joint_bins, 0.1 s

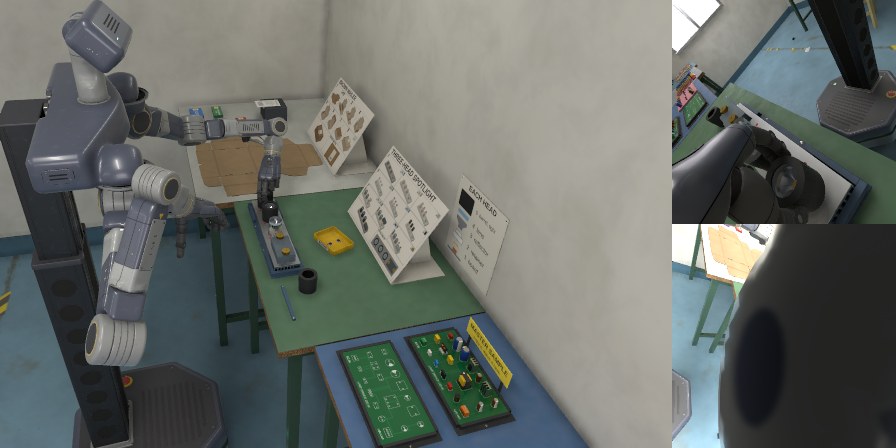R joints 98 64 -30 141 126 -108 0, 211 -231 367, 0 0 -100, 68 73 1, 96, tips 15 -12 123, 21 106 124, 4 106 125, -13 107 122, -28 104 102. L joints 44 63 -64 34 84 -103 -127, 492 361 87, 1 -1 -100, 41 91 0, 54, tips 16 -12 124, 24 -81 126, 7 -81 126, -10 -43 56, -22 -42 51. Torso joints 658. Base. Camera 163 -1233 1106, 29 77 -57, 95 -31 7

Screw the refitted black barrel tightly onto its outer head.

129 127 128 129 128 128 128 255 128 128 128 128 128 128 128 128 128 128 128 128 128 128 128 144 120 129 148 132 142 163 164 128 129 128 128 126 128 128 126 128 128 128 128 128 128 128 129 128 128 128
